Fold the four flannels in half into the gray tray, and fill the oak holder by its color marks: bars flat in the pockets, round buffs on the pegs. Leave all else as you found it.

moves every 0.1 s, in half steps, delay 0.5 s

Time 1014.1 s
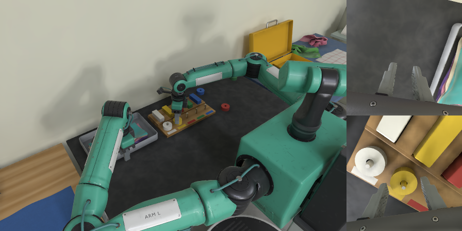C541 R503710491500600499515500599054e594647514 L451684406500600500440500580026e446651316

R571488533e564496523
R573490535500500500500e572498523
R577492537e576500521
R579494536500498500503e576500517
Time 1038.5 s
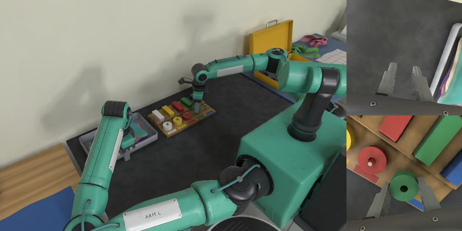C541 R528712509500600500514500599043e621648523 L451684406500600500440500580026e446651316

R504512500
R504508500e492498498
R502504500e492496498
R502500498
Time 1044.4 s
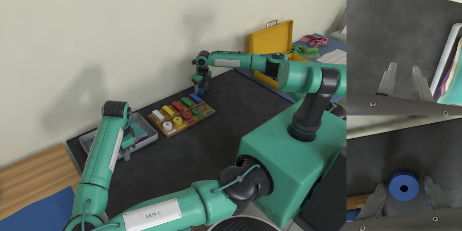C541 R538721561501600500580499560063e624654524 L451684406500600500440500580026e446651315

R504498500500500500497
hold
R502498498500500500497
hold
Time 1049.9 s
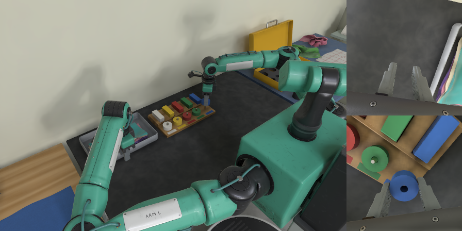C541 R541708518500600499515500599043e634646525 L451684406500600500440500580026e446650315

R504512498
R502514500
R502514500
R502514500
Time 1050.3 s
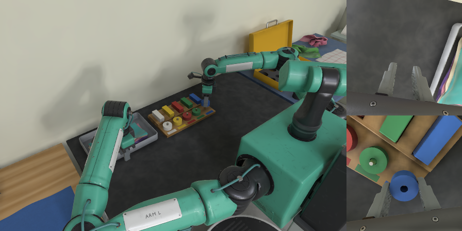C541 R540710518500600500515500599043e634647525 L451684406500600500440500580026e446650315

R502512500e500500500
R502512500
R502510498
R502508498
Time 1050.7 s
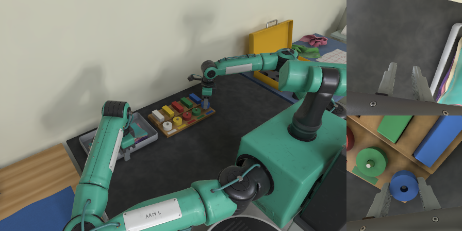C541 R541713518500600499515500599043e633649525 L451684406500600500440500580026e446650315

R502506500
hold
hold
R504500500500500502510
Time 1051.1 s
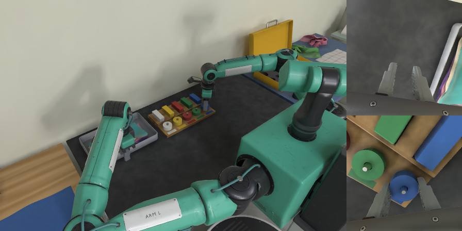C541 R540716518500600500515500599043e633649525 L451684406500600500440500580026e446650315

hold
hold
hold
hold
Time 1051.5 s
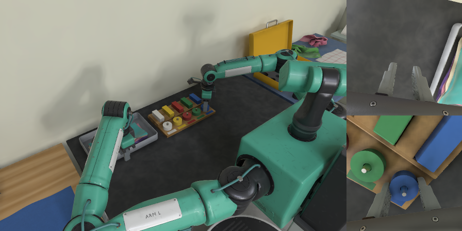C541 R540717518500600500515500599043e633650525 L451684406500600500440500580026e446650315

hold
R502484500 L502498500500500500504
R502466500 L502498500500500500510
R502456498
R504456498500500500509 L504498498500500500507
R510454498
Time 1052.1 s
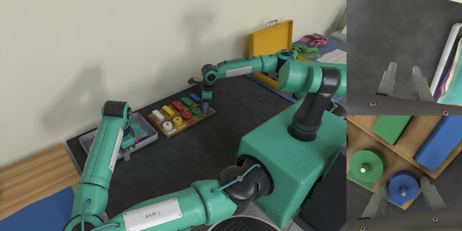C541 R541717518499600500515500599053e634650525 L451684406500600500440500580026e446650315

R518452498500500500512 L502498500500500500507
R534450495e524472498
R548452493500500500508 L504496500500500500509
R558458493 L504496498
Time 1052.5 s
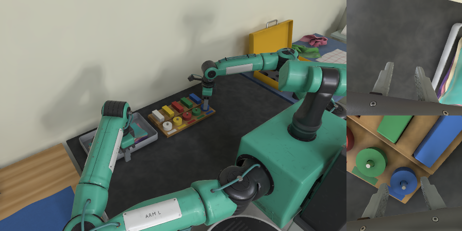C541 R541710518499600500515500599055e634647525 L451684406500600500440500580043e446650315

R560462493500500500507 L502498500500500502509
R560466493 L502498500
R562468491500500498507 L502498500500500500509
R564470491
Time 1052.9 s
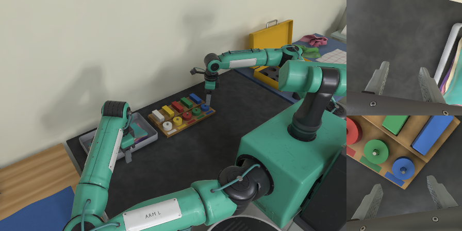C541 R546700517499600500515500599082e641641524 L451684406500600500440500580058e446650316

R564472491500500500506 L502498498500500500508
R566472491
R568474489500500500504 L504498500500500500508
R566480489e558496483
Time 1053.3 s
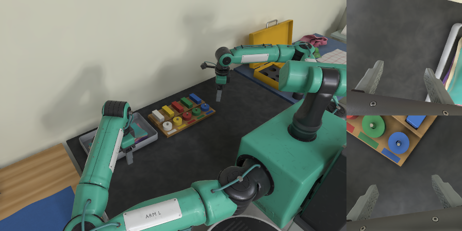C541 R560691515499600500515500599096e654639523 L451684406500600500440500580077e446650316

R564482491 L502498500500500500507
R562486491
R560488491500500498503 L502498498500500500506
R556492493 L502498498
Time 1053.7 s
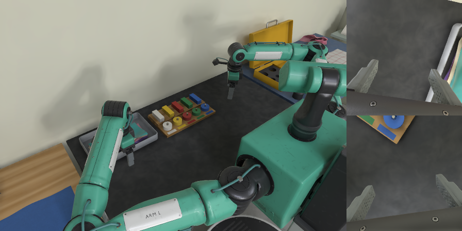C541 R572686514499600500515500599106e667639520 L451684406500600500440500580093e446650316

R552494493 L500498498500500500504
R546496493
R540496493
R524498496
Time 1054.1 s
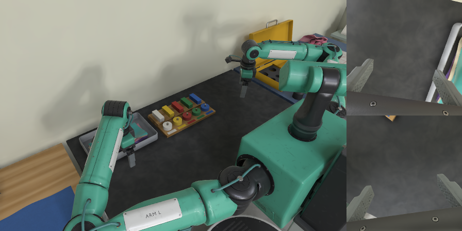C541 R586682512499600500514500599109e680640516 L452684406500600500440500580106e446650316

hold
hold
hold
hold
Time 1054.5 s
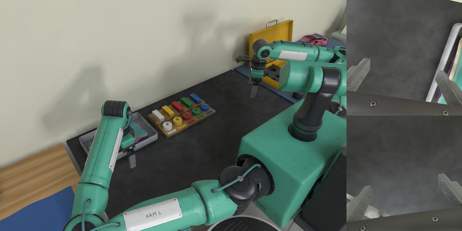C541 R596681510500600500514500599109e690642511 L451684406500600500440500580110e446650316

hold
hold
hold
hold
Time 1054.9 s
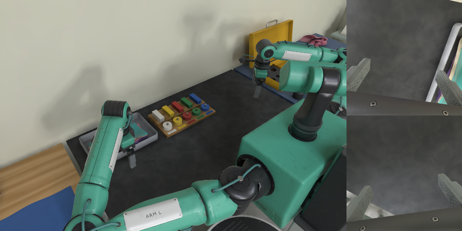C541 R598681510500600500514500599109e690642511 L451684406500600500440500580110e446650316

hold
R502498496
hold
hold
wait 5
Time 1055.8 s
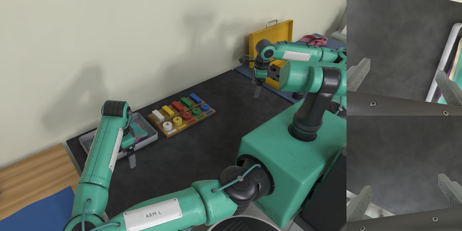C541 R598681510500600500514500599109e690642511 L451684406500600500440500580110e446650316

hold
hold
hold
hold
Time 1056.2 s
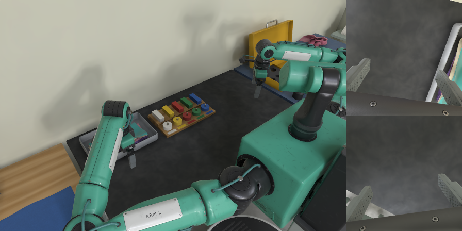C541 R598681510500600500515500599109e690642511 L451684406500600500440500580110e446650316

hold
hold
hold
hold
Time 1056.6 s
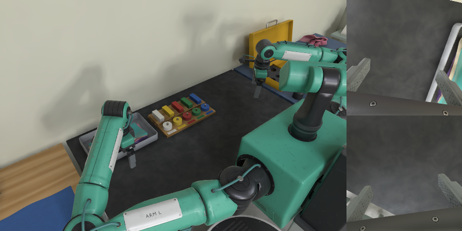C541 R598681510500600500515500599109e690642511 L451684406500600500440500580110e446650316

done
